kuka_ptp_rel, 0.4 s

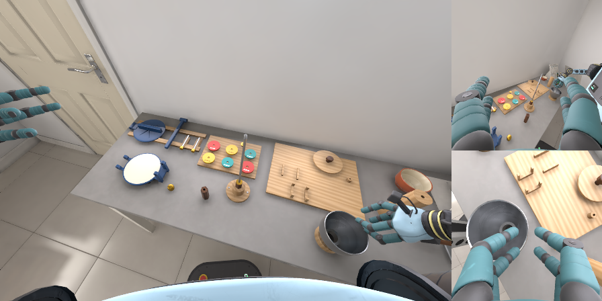R joints 86 137 -113 131 -84 52 -145, 237 -431 923, 32 27 -91, 65 -76 0, 24, tips 19 -20 131, 19 20 131, -19 20 131, -19 -20 131. L joints 3 50 37 100 -48 91 -127, 411 347 1231, 34 -94 -7, -90 -34 26, 112, tips 19 66 131, 19 -66 131, -19 -66 131, -19 66 131. Torso joints 750. Base. Camera 125 -5 1443, 61 -4 -79, -7 -100 0

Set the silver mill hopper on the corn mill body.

R: PTP_REL {A1 0.21, A2 -5.81, A3 -6.19, A4 -2.22, A5 -4.19, A6 -6.49, A7 3.59}
R: GRIP(23.9)
L: PTP_REL {A1 0.08, A2 0.11, A3 0.05, A4 0.00, A5 0.09, A6 -0.01, A7 0.14}
SET_torso({t1 -1.2})
